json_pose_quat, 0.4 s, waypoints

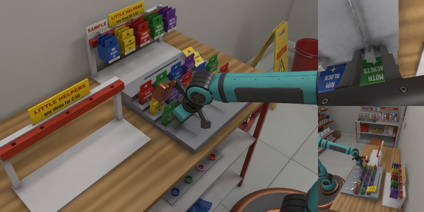R 554 -47 46, 33 -14 -93, 35 94 -2, 30. Camera 313 716 854, 28 -68 -68, -91 -40 2
{"arm": {"position": [0.554, -0.047, 0.046], "rotation": [0.176, 0.172, 0.968, -0.040], "gripper": 0.030}}

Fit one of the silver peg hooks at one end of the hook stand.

{"arm": {"rotation": [0.175, 0.168, 0.969, -0.036], "gripper": 0.000}}
